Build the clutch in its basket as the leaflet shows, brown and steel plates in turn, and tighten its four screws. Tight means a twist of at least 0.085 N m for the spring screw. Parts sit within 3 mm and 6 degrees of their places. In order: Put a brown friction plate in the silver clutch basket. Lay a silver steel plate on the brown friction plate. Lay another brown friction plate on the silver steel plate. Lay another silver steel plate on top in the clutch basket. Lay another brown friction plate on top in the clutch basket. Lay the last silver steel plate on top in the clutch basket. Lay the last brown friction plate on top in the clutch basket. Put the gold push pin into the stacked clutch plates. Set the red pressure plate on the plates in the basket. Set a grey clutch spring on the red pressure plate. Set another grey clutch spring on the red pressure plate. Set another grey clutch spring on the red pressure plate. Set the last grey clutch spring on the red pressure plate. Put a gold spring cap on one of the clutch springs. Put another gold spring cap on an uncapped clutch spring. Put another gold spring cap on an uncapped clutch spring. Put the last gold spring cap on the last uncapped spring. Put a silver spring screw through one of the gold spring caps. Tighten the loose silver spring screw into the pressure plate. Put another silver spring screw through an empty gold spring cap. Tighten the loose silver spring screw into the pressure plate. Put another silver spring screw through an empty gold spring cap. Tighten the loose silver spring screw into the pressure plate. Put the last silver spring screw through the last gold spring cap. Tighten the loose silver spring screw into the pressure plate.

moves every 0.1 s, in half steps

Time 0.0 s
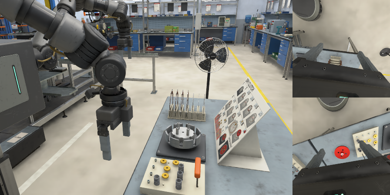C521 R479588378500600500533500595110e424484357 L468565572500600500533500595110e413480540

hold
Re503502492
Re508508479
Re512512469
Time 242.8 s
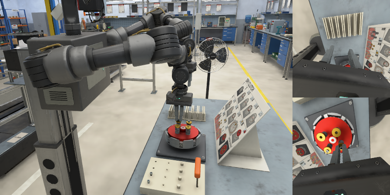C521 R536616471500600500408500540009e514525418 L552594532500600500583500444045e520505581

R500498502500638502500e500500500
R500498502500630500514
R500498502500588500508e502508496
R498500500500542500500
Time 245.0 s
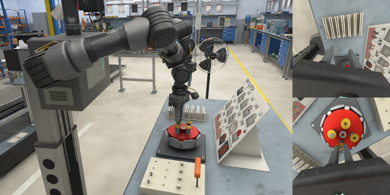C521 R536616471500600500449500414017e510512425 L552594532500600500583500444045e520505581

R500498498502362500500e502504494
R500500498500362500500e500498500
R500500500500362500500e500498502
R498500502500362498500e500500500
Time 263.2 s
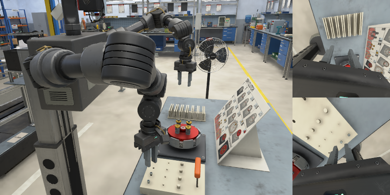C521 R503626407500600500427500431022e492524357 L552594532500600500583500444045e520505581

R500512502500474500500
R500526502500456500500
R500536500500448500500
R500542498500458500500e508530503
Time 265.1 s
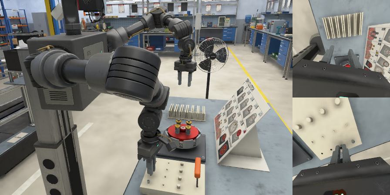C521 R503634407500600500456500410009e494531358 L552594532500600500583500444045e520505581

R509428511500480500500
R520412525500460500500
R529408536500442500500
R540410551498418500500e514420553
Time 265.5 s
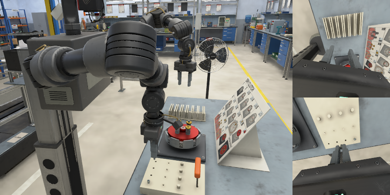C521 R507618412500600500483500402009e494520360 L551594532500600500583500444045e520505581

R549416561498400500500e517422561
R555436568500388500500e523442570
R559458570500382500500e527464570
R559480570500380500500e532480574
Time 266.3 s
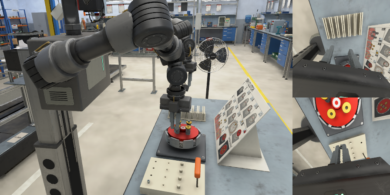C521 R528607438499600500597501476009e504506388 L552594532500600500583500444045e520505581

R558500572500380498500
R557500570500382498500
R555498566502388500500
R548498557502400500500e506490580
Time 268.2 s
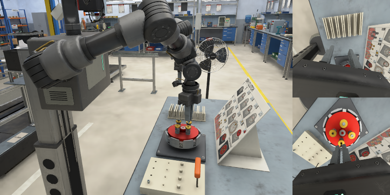C521 R544609456500600500564500577009e508506415 L552594532500600500583500444045e520505581

R502510498
R500512498
R500514500
R498512500
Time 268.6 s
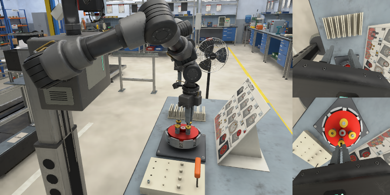C521 R545611456500600500564500577009e509508415 L552594532500600500583500444045e520505581

R498508500
R498506500
R500506500
R500506500
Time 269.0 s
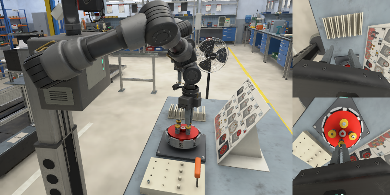C521 R544612456500600500564500577009e509509415 L552594532500600500583500444045e520505581

R500506498
R500504500
R500506500
R500506500
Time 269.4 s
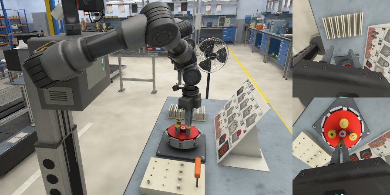C521 R544613456500600500564500577009e510510415 L552594532500600500583500444045e520505581

R500506498
R500504500
R500506500
R500506500
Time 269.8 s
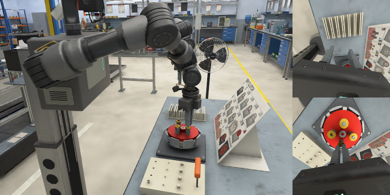C521 R545615456500600500564500577009e510510415 L552594532500600500583500444045e520505581

R500506500
R500504498
hold
hold
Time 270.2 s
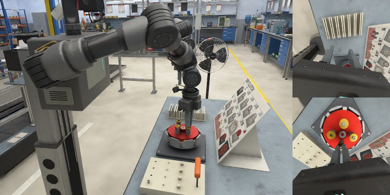C521 R545615456500600500564500577009e510511416 L552594532500600500583500444045e520505581

hold
R500502498498550500500
R500502498498600500500
R500502498500634500500
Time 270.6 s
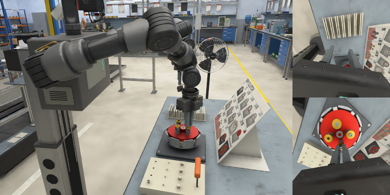C521 R544615456500600500588500547009e511513415 L551594533500600500583500444045e520505581

R500502498500638498500
R500502498500638498500
R500502500500638500500
R500502500500638500500
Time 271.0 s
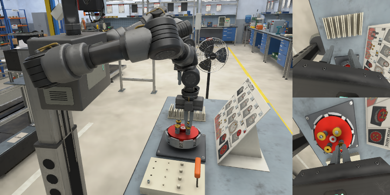C521 R544615456500600500592500461009e512519410 L552594532500600500583500444045e520505581

R502502500500640500500
R502502498500640500500
R502502498500640500500e501512492
R502502498500640500500e500502498
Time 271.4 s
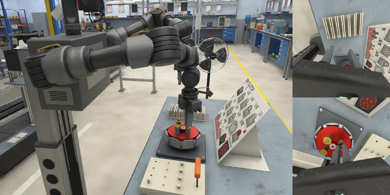C521 R544615456500600500527500404009e513525408 L551594532500600500583500444045e520505581

R502502498500640500500e500498504
R502502498498642500500e500500502
R502502498498640500500e500500502
R502502498498638500500e500500502
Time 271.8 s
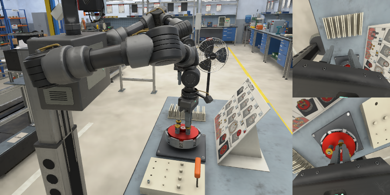C521 R544615457500600500441500419009e513524408 L551594532500600500583500444045e520505581

R502502496498640500500e500502498
R502502496498640500500e500500502
R502502496498640500500e500502500
R502502496498640500500e500500502
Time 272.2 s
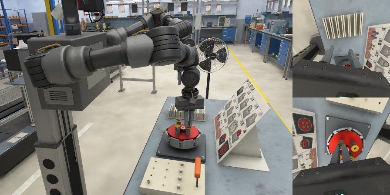C521 R544615457500600500400500495009e513524408 L551594533500600500583500444045e520505581

R502502496500640500500e500498500
R502502496500640500500e500500500
R500502496500640500500e500498500
R500502496498640500500
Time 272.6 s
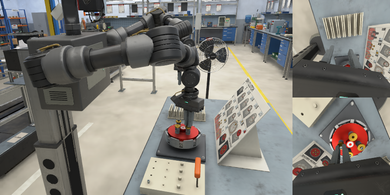C521 R545616457500600500434500575009e513524408 L552594532500600500583500444045e520505581

R500502496498632500514e502514496
R500502496500590500509
hold
hold
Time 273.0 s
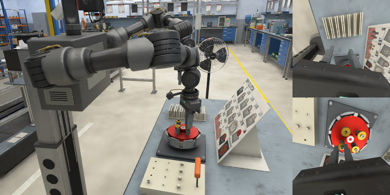C521 R545616456500600500479500598018e513527407 L552594532500600500583500444045e520505581

R498500502500500500500
hold
hold
hold
hold
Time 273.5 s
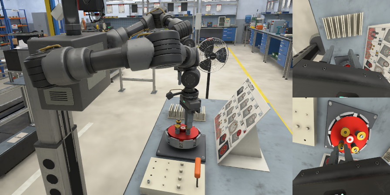C521 R544616456500600500479500598018e514527408 L552594532500600500583500444045e520505581

R500498500500452500500
R500498500500402500500
R500498502500368500500e495466514
R498498500500364500500
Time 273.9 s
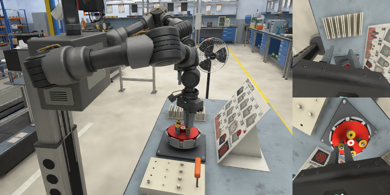C521 R544616456500600500435500576018e513524409 L552594532500600500583500444045e520505581

R500498500500362500500
R498498500500362500500
R500500500500364500500e494468521
R500498500500364500500
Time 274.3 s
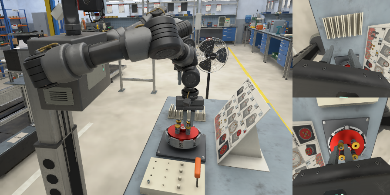C521 R544616456500600500400500497018e512518412 L552594532500600500583500444045e520505581

R500500500500364500500
R498498500500362500500
R498500500500364500500e495482512
R500498500500364500500e498494504
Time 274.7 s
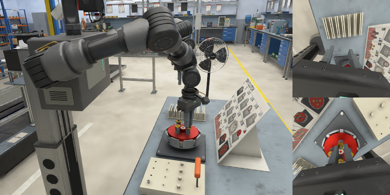C521 R544615456500600500439500421018e511512415 L552594532500600500583500444045e520505581

R500500500502362500500
R502500500500362500500e500500500
R500500500500364500500e500500498
R500500502500364500500e502506496
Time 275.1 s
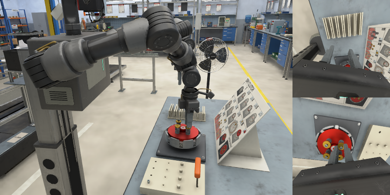C521 R544616457500600500523500403018e511512415 L552594532500600500583500444045e520505581

R500500498500362500500e500500498
R500500500500362500500e500500498
R500500500500362500500e500500498
R500500500500364500500
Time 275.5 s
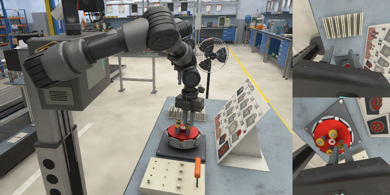C521 R544616456500600500590500456018e511512415 L552594532500600500583500444045e520505581

R500500500500362500500e500500500
R498498500500364500500e500500498
R498498500500362502500
R500500498500370500483e495486510
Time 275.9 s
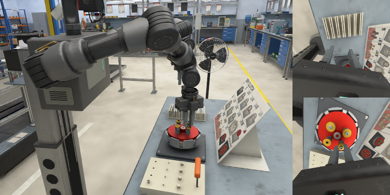C521 R544616457500600500590500543018e510512415 L552594532500600500583500444045e520505581

R500500500500414500500
hold
hold
hold
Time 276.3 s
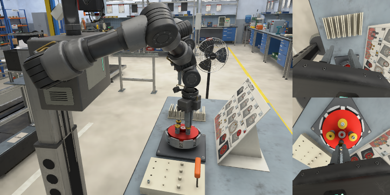C521 R544616456500600500568500573009e510510417 L552594532500600500583500444045e520505581

hold
hold
hold
R500500500500550500500
R500500500500598500500
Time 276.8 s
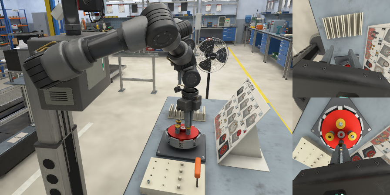C521 R544616456500600500580500560009e510511416 L552594532500600500583500444045e520505581

R500500500500634500500
R500500500502638500500
R500500500502638500500
R500500500500638500500
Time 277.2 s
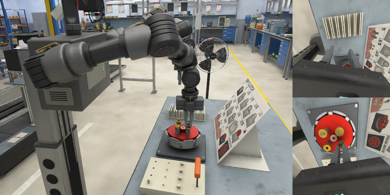C521 R544616456500600500597500476009e512517412 L552594532500600500583500444045e520505581

R500500500500638500500
R500500500500638500500
R500500500500636498500
R500500500500636500500e503520490
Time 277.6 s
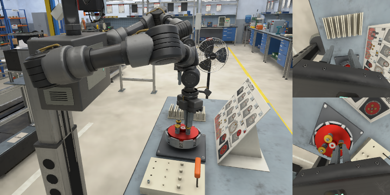C521 R544616456500600500542500409009e513524409 L552594532500600500583500444045e520505581

R500500500500638500500e502508498
R500500500500638500500e500498500
R500500500500638498500e500500498
R500500500500638500500e500500502
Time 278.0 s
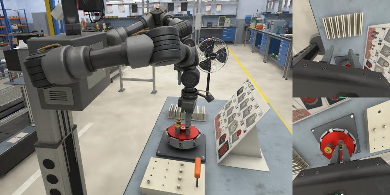C521 R544616457500600500456500410009e513525408 L552594532500600500583500444045e520505581

R500500500500638500500e500502500
R500500500500638500500e500500502
R500500500500638500500e500498502
R500500500500638500500e500498502
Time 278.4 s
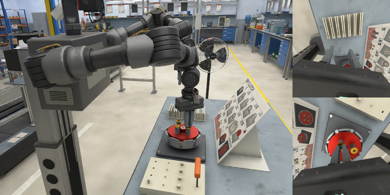C521 R544616457500600500402500478009e513525408 L552594532500600500583500444045e520505581

R500500498500638500500e500498504
R500500498500638500500e500502500
R500500498500638500500e500500502
R500500498500636500500e500504498
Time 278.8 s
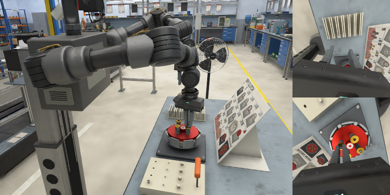C521 R544616457500600500422500562009e513525408 L552594532500600500583500444045e520505581

R500500500500638500500e500500502
R500500500500630500515
R500500500500588500508
R498500500500542500500
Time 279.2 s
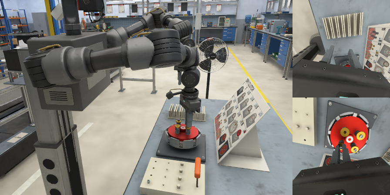C521 R545616456500600500481500598015e514526408 L552594532500600500583500444045e520505581

hold
R498500500
hold
hold
R500500500500450500500e496480504
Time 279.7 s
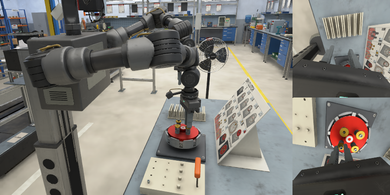C521 R544616456500600500483500599017e514527408 L552594532500600500583500444045e520505581

R500500500500400500500
R500500500500366500500
R498500500500362500500e495468512
R500500500500362500500
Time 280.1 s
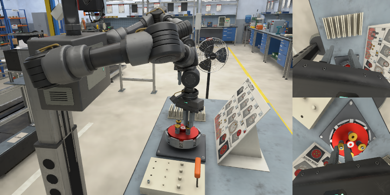C521 R544616457500600500421500562017e513521410 L552594532500600500583500444045e520505581

R500498500500364500500
R500500500500362500500e491466519
R500500500500362500500
R500500498500362500500
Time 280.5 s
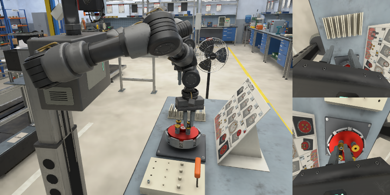C521 R544616457500600500403500478017e511515414 L552594532500600500583500444045e520505581

R498498500500362500500e495482510
R500498498500364500500e498492504
R500500500500362500500e500498502
R502500498500362500500e500500500
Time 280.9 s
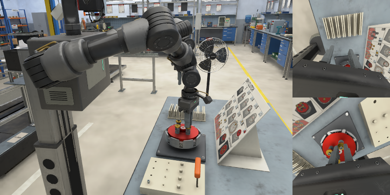C521 R544616456500600500456500410017e511512415 L552594532500600500583500444045e520505581

R500500500500360500500e500502498
R500500500500360500500e500502498
R498500500500362500500e500498500
R498500500500362500500e500500500
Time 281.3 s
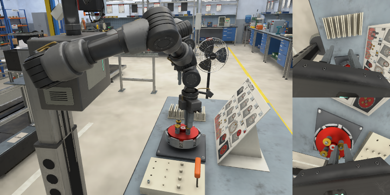C521 R544616456500600500543500410017e511513415 L552594532500600500583500444045e520505581

R500500500500362500500e500498502
R500500500500362500500e500500502
R500498500500362500500e500498500
R500500500500362500500e500500498
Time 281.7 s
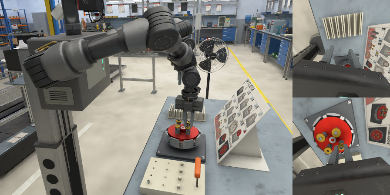C521 R544616456500600500597500477017e511512415 L552594532500600500583500444045e520505581

R500498500500362500500e500500500
R500500500500364500500e500500500
R500500500500370500483
R500500500500412500500
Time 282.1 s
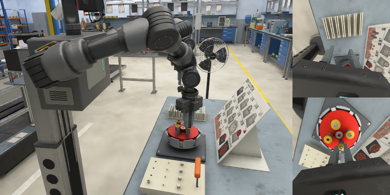C521 R544616456500600500580500560017e511512415 L552594532500600500583500444045e520505581

hold
hold
hold
hold
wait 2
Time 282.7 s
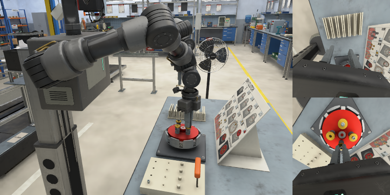C521 R544616456500600500568500574009e510511416 L552594532500600500583500444045e520505581

hold
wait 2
R498498502500550500500
R498498502500600500500
R498498502500634500500
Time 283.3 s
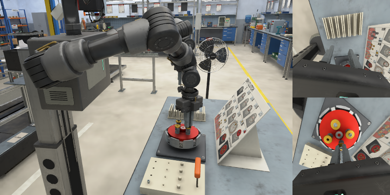C521 R544616456500600499591500542009e511513415 L552594532500600500583500444045e520505581

R498498502502638500500
R500498502502638500500
R500500502502638500500
R500500502500638500500
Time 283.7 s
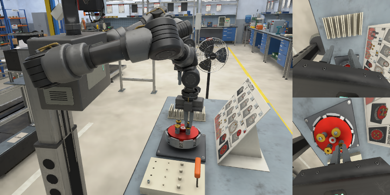C521 R544616456500600500590500456009e512519411 L552594532500600500583500444045e520505581

R500500502500638500500
R500500502500640500500
R500500502500640498500e501514492
R500500502500638498500e500502498
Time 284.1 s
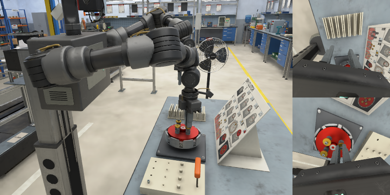C521 R544616456500600500521500402009e513525409 L552594532500600500583500444045e520505581

R500500502500638498500e500498502
R500500502500638500500e500500498
R500500502500640500500e500502498
R500500502500638500500e500502500
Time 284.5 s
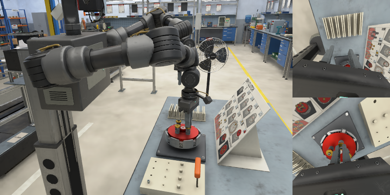C521 R544616456500600500437500422009e513525409 L552594532500600500583500444045e520505581

R500500502500638500500e500502496
R500500502500638500500e500498500
R500500502500638500500e500500498
R500500502500638500500e500500500
